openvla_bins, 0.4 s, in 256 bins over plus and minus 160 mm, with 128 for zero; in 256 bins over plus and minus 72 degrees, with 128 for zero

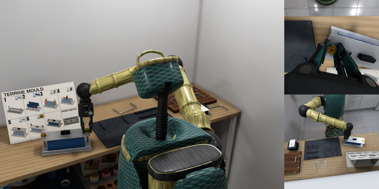R -308 189 1830, -2 90 43, -98 7 -19, 25. Base. Camera 1073, 1 -90 -43

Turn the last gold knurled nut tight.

128 128 128 126 202 162 39 128 128 128
